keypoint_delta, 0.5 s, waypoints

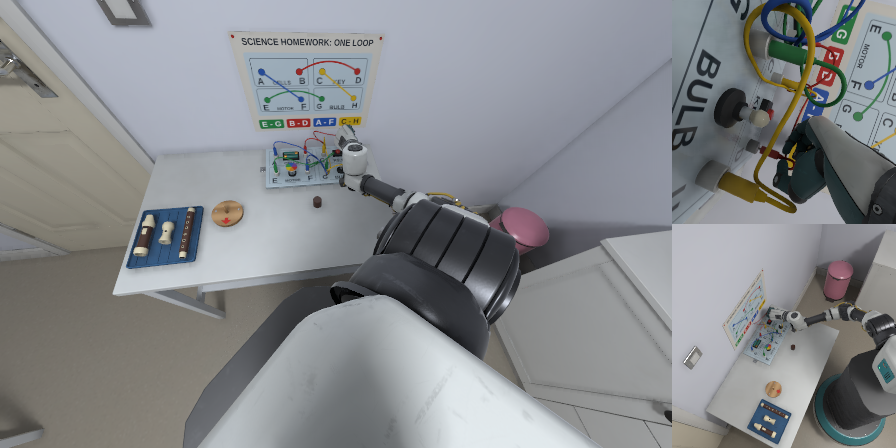R 107 571 694, 54 42 73, -80 1 60, 2, tips 18 35 107, 19 59 108, 6 43 74, -10 40 66, -21 39 60. Base. Head -52 57. Camera 639, 6 87 50, 100 -7 0

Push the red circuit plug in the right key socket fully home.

R501503499495502502502502497t500498500i501491499m500500500r500500500l500500500 B500500500 E501500
